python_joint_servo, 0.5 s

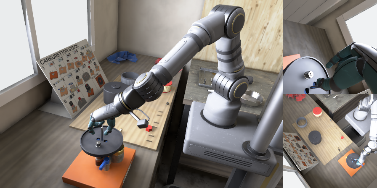R joints -43 21 8 107 -69 30 74, 437 339 1009, 21 -13 -97, 88 46 14, 16, tips 13 20 105, 13 59 106, 5 37 62. Torso joints 586. Base. Camera 209 779 1430, 21 -84 -49, -95 -29 9
arm.servo_j([-0.754, 0.361, 0.143, 1.862, -1.196, 0.526, 1.294])
arm.gripper.move(0.016)
arm.move_thumb(0.013, 0.020, 0.105)
arm.move_index(0.013, 0.059, 0.106)
arm.move_middle(0.005, 0.037, 0.062)
torso.move(0.586)
base.move(0.000, 0.000, 0.000)

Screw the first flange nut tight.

arm.servo_j([-0.365, 0.432, 0.448, 1.822, -0.807, 0.318, 0.484])
arm.gripper.move(0.007)
arm.move_thumb(0.013, 0.026, 0.104)
arm.move_index(0.013, 0.052, 0.105)
arm.move_middle(0.005, 0.037, 0.061)
